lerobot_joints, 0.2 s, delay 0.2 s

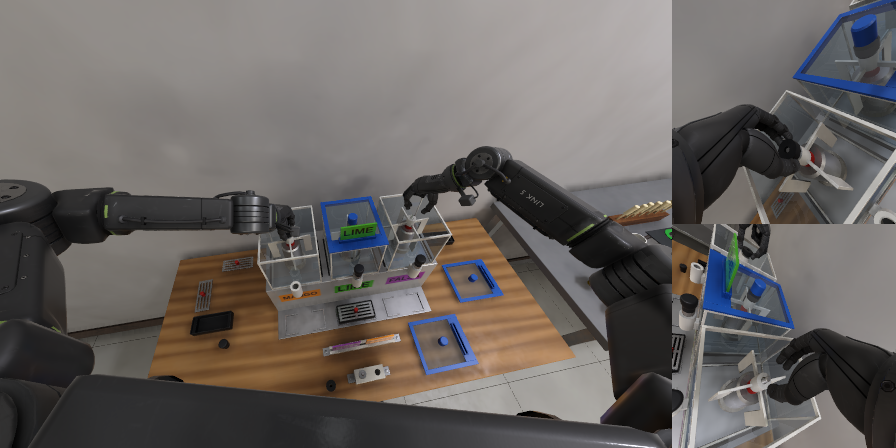R joints 63 47 -66 84 -87 61 145, 571 -184 376, -1 1 -100, 44 90 0, 28, tips 13 19 105, 20 60 106, 6 60 105, -8 34 55, -18 33 50. L joints 85 54 -108 123 37 -65 83, 481 166 350, -1 0 -100, -100 5 1, 26, tips 12 -20 105, 20 -59 106, 5 -59 106, -8 -34 55, -18 -32 50. Torso joints 909. Base. Head 5 52. Camera 129 5 847, 61 5 -79, 8 -100 0
{"right_j1.pos": 63.4, "right_j2.pos": 46.6, "right_j3.pos": -65.8, "right_j4.pos": 84.3, "right_j5.pos": -87.0, "right_j6.pos": 61.1, "right_j7.pos": 144.5, "right_grip.pos": 35, "right_thumb_x.pos": 12.8, "right_thumb_y.pos": 18.9, "right_thumb_z.pos": 104.5, "right_index_x.pos": 19.7, "right_index_y.pos": 60.3, "right_index_z.pos": 105.5, "right_middle_x.pos": 5.7, "right_middle_y.pos": 59.6, "right_middle_z.pos": 105.3, "right_ring_x.pos": -8.5, "right_ring_y.pos": 33.6, "right_ring_z.pos": 55.5, "right_little_x.pos": -17.7, "right_little_y.pos": 33.2, "right_little_z.pos": 50.1, "left_j1.pos": 84.9, "left_j2.pos": 53.5, "left_j3.pos": -107.5, "left_j4.pos": 123.4, "left_j5.pos": 37.2, "left_j6.pos": -65.0, "left_j7.pos": 83.3, "left_grip.pos": 32, "left_thumb_x.pos": 12.0, "left_thumb_y.pos": -20.4, "left_thumb_z.pos": 105.2, "left_index_x.pos": 20.4, "left_index_y.pos": -58.7, "left_index_z.pos": 105.7, "left_middle_x.pos": 5.0, "left_middle_y.pos": -58.9, "left_middle_z.pos": 105.6, "left_ring_x.pos": -8.5, "left_ring_y.pos": -34.0, "left_ring_z.pos": 55.1, "left_little_x.pos": -18.4, "left_little_y.pos": -32.3, "left_little_z.pos": 49.9, "t1.pos": 909.4, "forward.pos": 0.0, "left.pos": 0.0, "turn_left.pos": 0.0, "pan.pos": 4.5, "tilt.pos": 51.8}

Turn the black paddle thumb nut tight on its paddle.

{"right_j1.pos": 63.3, "right_j2.pos": 46.6, "right_j3.pos": -65.8, "right_j4.pos": 84.2, "right_j5.pos": -87.0, "right_j6.pos": 60.9, "right_j7.pos": 144.4, "right_grip.pos": 35, "right_thumb_x.pos": 13.4, "right_thumb_y.pos": 19.1, "right_thumb_z.pos": 104.5, "right_index_x.pos": 19.7, "right_index_y.pos": 60.4, "right_index_z.pos": 105.5, "right_middle_x.pos": 5.7, "right_middle_y.pos": 59.6, "right_middle_z.pos": 105.2, "right_ring_x.pos": -8.5, "right_ring_y.pos": 33.6, "right_ring_z.pos": 55.5, "right_little_x.pos": -18.2, "right_little_y.pos": 33.2, "right_little_z.pos": 49.4, "left_j1.pos": 91.2, "left_j2.pos": 57.3, "left_j3.pos": -114.6, "left_j4.pos": 120.0, "left_j5.pos": 46.5, "left_j6.pos": -43.2, "left_j7.pos": 55.3, "left_grip.pos": 9, "left_thumb_x.pos": 16.4, "left_thumb_y.pos": -53.4, "left_thumb_z.pos": 90.8, "left_index_x.pos": 18.2, "left_index_y.pos": -40.9, "left_index_z.pos": 100.6, "left_middle_x.pos": 5.1, "left_middle_y.pos": -44.4, "left_middle_z.pos": 99.4, "left_ring_x.pos": -8.4, "left_ring_y.pos": -34.0, "left_ring_z.pos": 52.2, "left_little_x.pos": -17.4, "left_little_y.pos": -33.3, "left_little_z.pos": 47.9, "t1.pos": 910.5, "forward.pos": 0.0, "left.pos": 0.0, "turn_left.pos": 0.0, "pan.pos": 4.5, "tilt.pos": 51.8}
